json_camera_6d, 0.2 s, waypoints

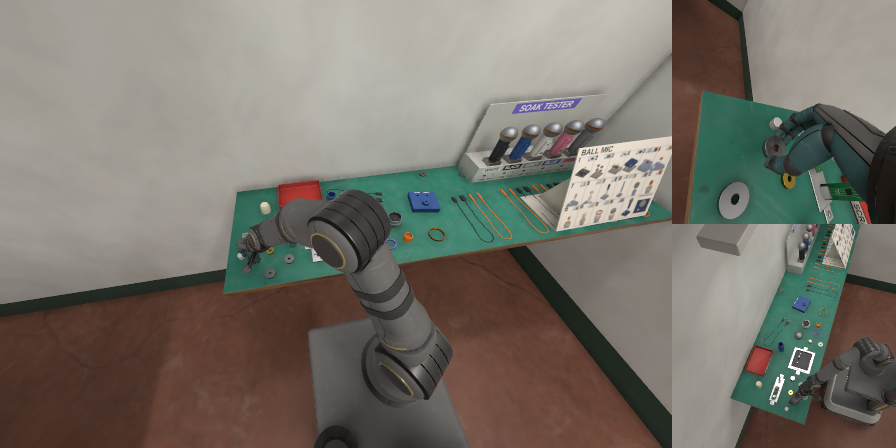R -268 108 721, 0 63 78, -83 -43 35, 26, tips 13 18 105, 21 57 105, 6 57 105. Base. Camera 1461, 0 -63 -78
{"arm": {"position": [-0.268, 0.108, 0.721], "rotation": [-0.551, 0.647, -0.526, -0.834, -0.430, 0.346], "gripper": 0.026, "thumb": [0.013, 0.018, 0.105], "index": [0.021, 0.057, 0.105], "middle": [0.006, 0.057, 0.105]}, "base": [0.000, 0.000, 0.000]}

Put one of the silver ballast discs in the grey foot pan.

{"arm": {"position": [-0.211, 0.073, 0.725], "rotation": [-0.608, 0.612, -0.506, -0.794, -0.470, 0.386], "gripper": 0.011, "thumb": [0.013, 0.029, 0.103], "index": [0.020, 0.052, 0.104], "middle": [0.005, 0.051, 0.103]}, "base": [0.000, 0.000, 0.000]}
